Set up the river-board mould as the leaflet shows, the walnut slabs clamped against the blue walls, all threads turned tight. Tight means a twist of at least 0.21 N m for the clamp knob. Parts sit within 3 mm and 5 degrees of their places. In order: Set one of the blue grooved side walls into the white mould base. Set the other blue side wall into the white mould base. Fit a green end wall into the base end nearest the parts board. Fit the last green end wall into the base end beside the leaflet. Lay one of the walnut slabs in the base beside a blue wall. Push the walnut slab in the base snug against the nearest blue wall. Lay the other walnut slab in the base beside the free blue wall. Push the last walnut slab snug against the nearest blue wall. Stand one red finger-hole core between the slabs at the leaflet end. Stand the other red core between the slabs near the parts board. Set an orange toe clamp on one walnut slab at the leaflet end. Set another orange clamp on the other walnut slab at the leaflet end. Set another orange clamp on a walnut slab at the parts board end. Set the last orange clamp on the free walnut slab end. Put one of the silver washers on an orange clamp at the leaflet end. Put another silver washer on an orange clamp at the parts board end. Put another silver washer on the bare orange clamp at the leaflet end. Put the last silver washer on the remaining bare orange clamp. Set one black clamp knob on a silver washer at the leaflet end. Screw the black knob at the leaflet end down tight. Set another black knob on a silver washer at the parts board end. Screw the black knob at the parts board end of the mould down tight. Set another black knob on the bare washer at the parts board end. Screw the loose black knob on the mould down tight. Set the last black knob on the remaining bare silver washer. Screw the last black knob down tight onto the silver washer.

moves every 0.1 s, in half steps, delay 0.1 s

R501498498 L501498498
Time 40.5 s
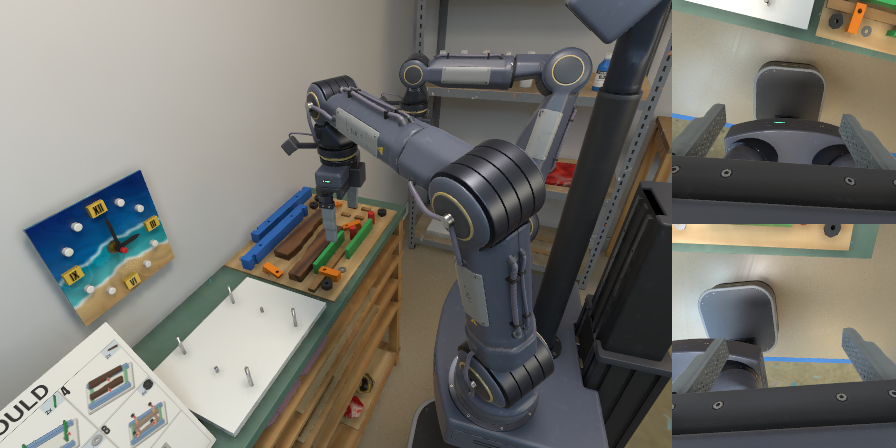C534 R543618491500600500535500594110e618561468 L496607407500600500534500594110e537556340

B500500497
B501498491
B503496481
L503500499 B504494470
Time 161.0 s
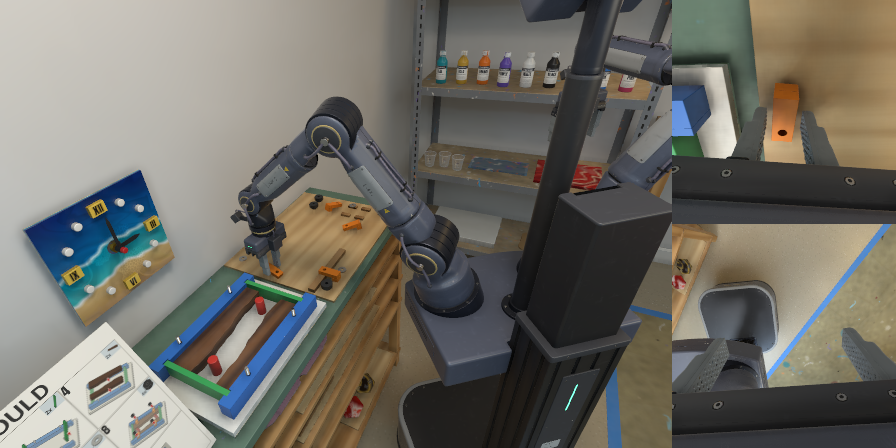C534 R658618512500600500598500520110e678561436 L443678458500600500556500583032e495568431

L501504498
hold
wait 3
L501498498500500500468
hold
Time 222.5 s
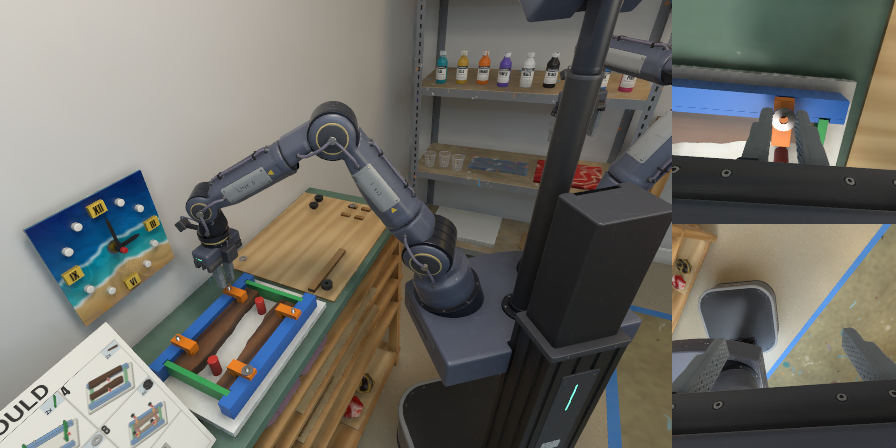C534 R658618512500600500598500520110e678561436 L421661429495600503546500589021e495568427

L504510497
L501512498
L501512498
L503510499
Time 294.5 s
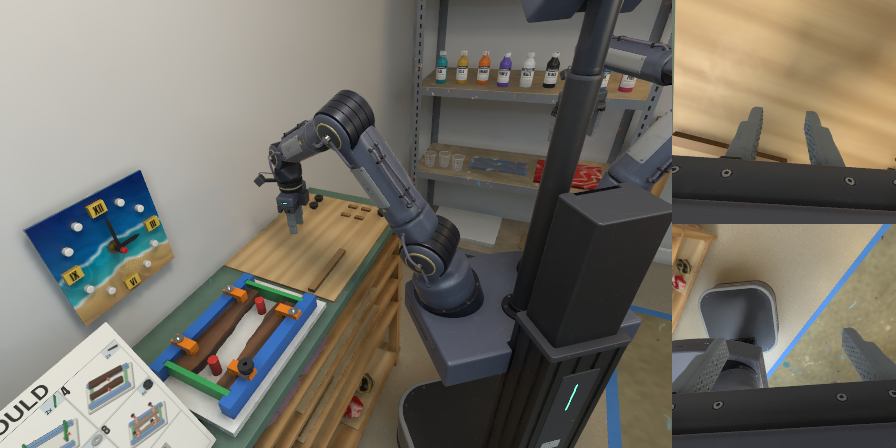C534 R658618512500600500598500520110e678561436 L460662487500600499523501597039e499566431

L516506605502460501500
L517508608502460501500
L516508607500462500500
L517506610500462500500
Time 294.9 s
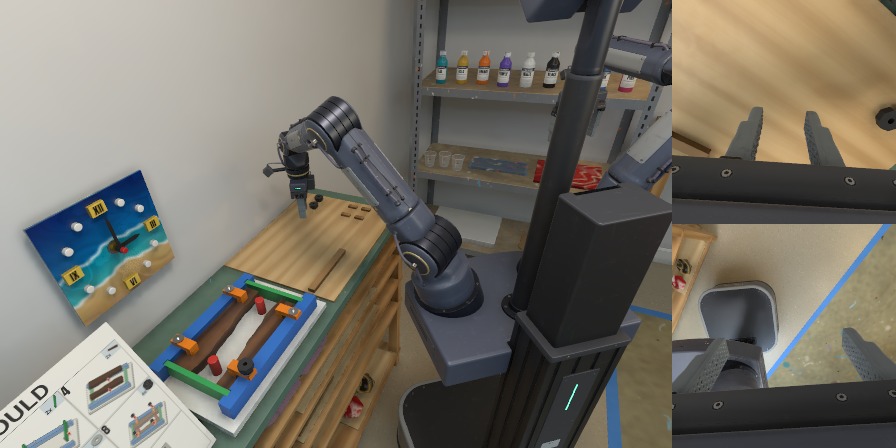C534 R658618512500600500598500520110e678561436 L464664510500600499495501600039e493573445

L516506607502460501500
L516508603502462501500
L513512588502468501500
L512516572502474501500
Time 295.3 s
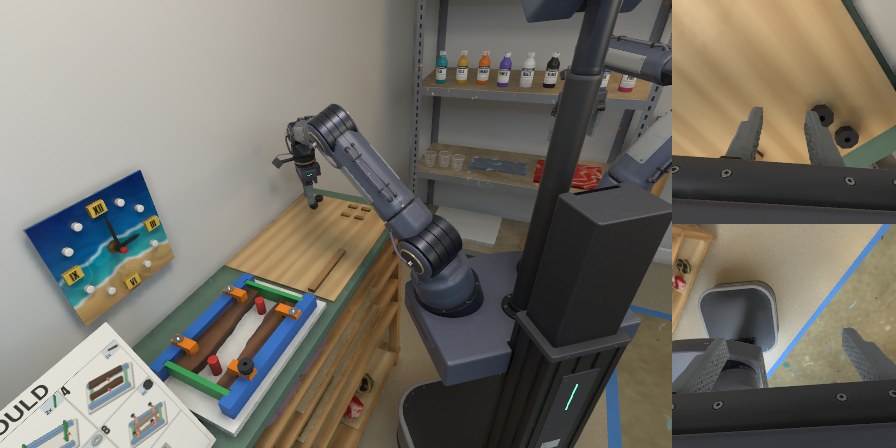C534 R658618512500600500598500520110e678561436 L467666532500600499468501595039e493582463

L507518545502484501500
L503516521502492501500
L502510505
hold
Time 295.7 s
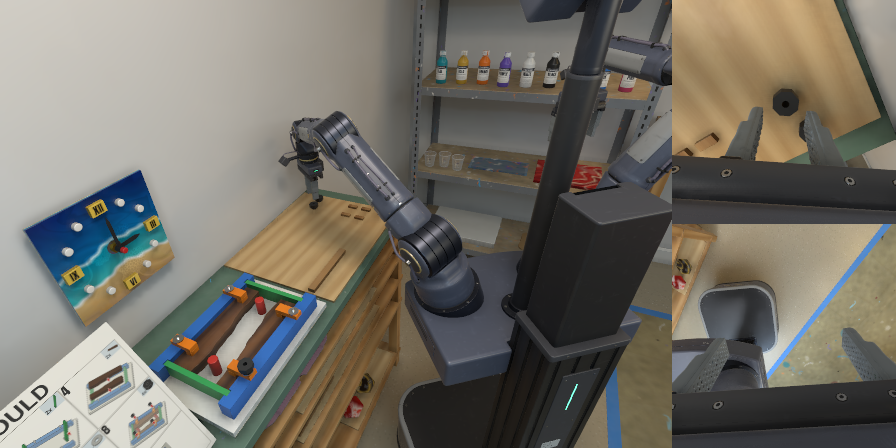C534 R658618512500600500598500520110e678561436 L468669543500600499456501590039e494589473

hold
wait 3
L499498497
L500498496
hold
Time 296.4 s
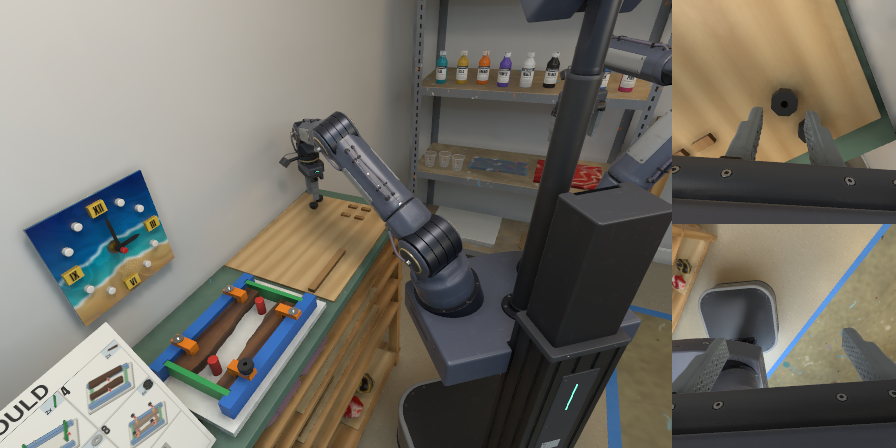C534 R658618512500600500598500520110e678561436 L468670543500600500456500590039e494589473

hold
hold
L498506499
L498516499
L498530499500498500500
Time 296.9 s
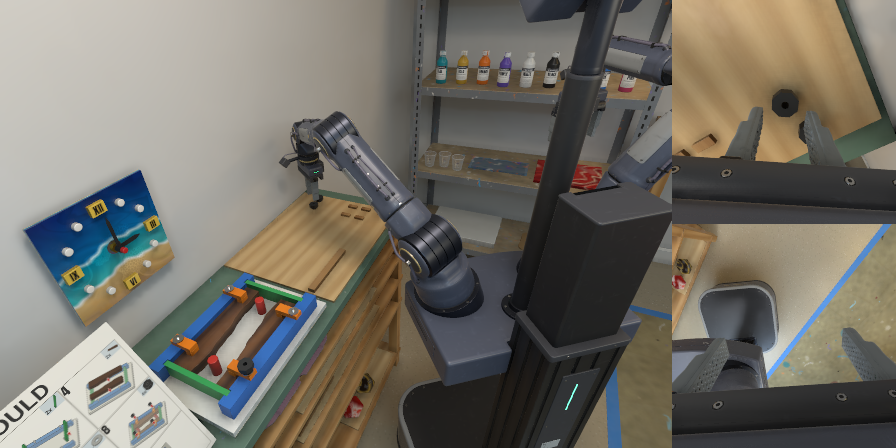C534 R658618512500600500598500520110e678561436 L468670543500600500456500590039e494589473

L498536499e487518505
L499534497e488516503
L499526497
L501516498
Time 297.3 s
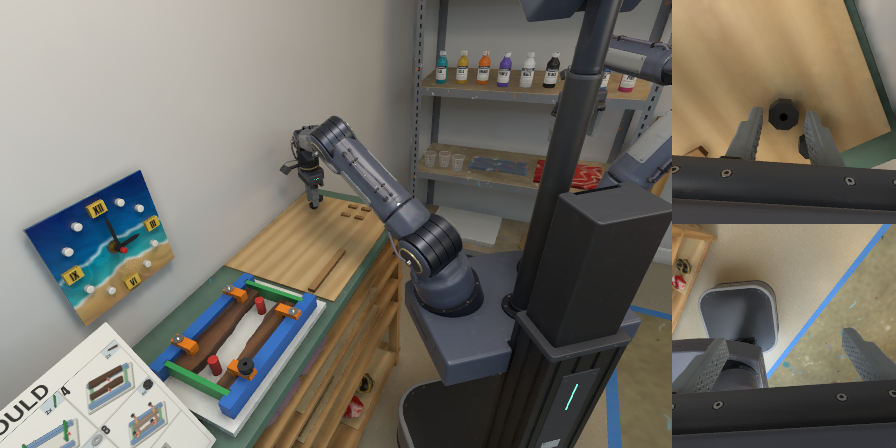C534 R658618512500600500598500520110e678561436 L467677543500600500455500589039e492592474

L501510498
hold
hold
hold
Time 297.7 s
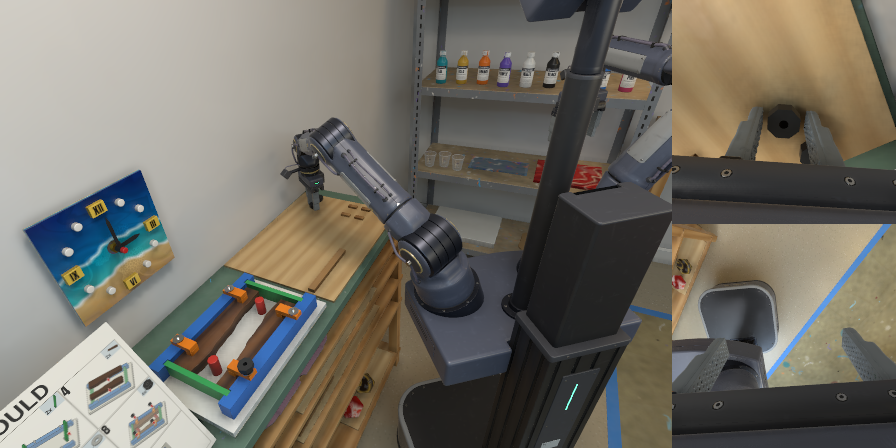C534 R658618512500600500598500520110e678561436 L468680543500600500455500589039e492593474

L501498498501500498460
hold
hold
hold
hold
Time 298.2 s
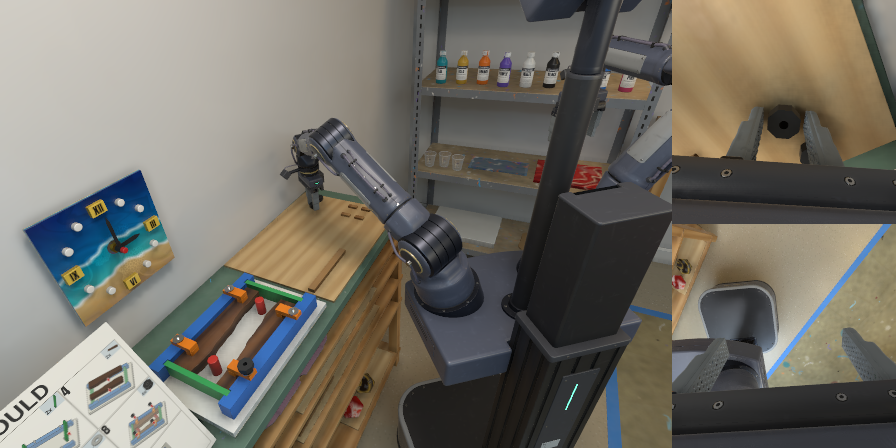C534 R658618512500600500598500520110e678561436 L468680543500600500455500589031e492593474

hold
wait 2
L501486494500498500500
L499474484500496500500
L499466455500488500500
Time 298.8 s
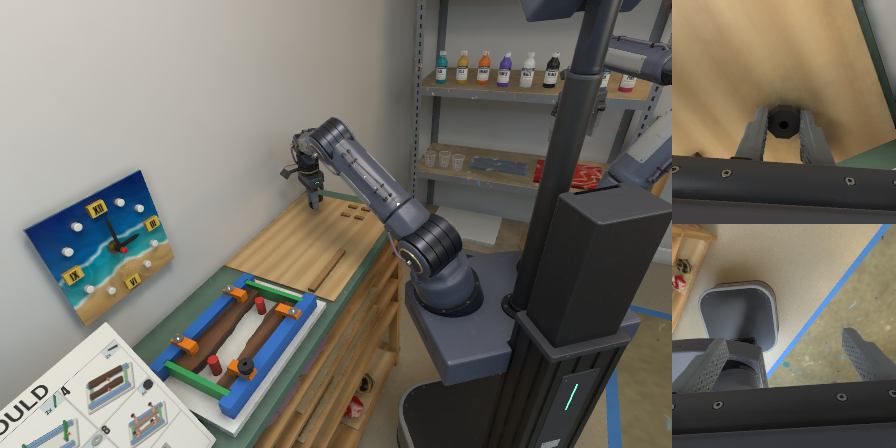C534 R658618512500600500598500520110e678561436 L468679543500600500454500589028e492593474

L498466424500480500500
L496472401500474500500
L497478390500470500500
L496482387500468500500
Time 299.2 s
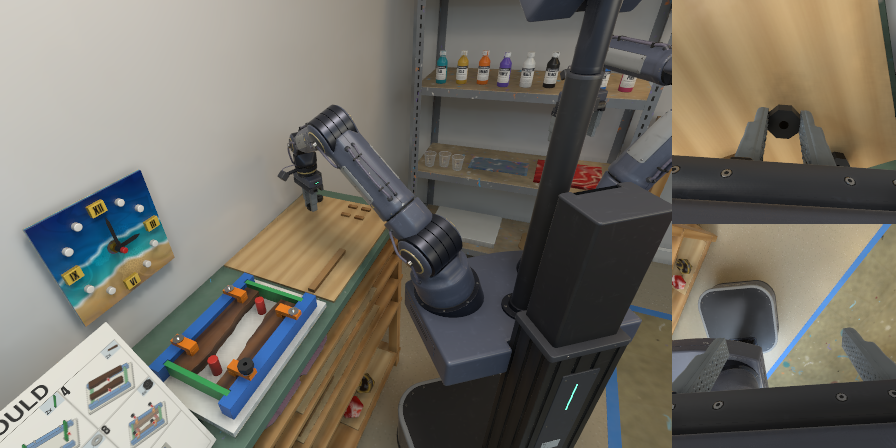C534 R658618512500600500598500520110e678561436 L467673527500600500441500581028e493582463

L497482386500468500500
L498482384498468499500
L499484386498468499500
L495484385498468499500
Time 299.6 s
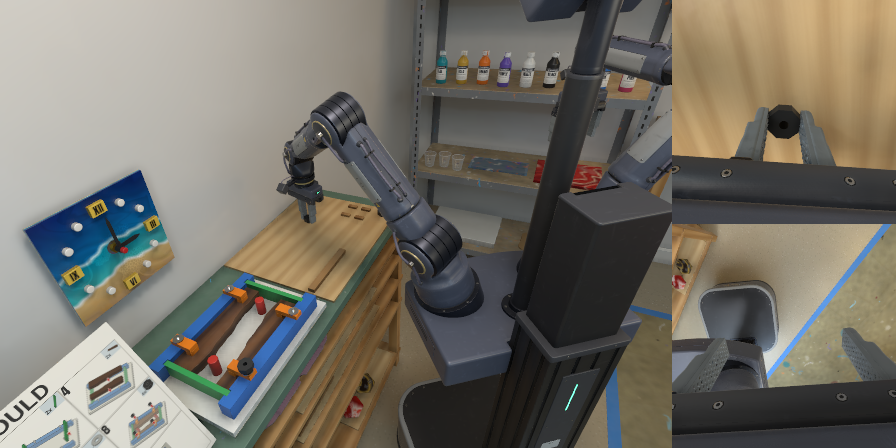C534 R658618512500600500598500520110e678561436 L466669503500600500424500565028e497570446

L496482387500468500500
L496482387500468500500
L497482386500468500500
L497484386498470499500
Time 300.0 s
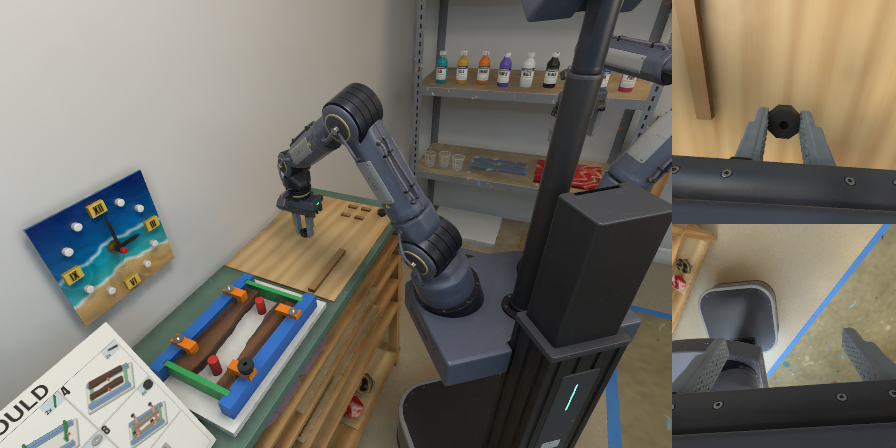C534 R658618512500600500598500520110e678561436 L466666480500600501411500546028e504563431

L498484388498470499500
L497484386498468499500
L498482384500468500500
L497482386500468500500
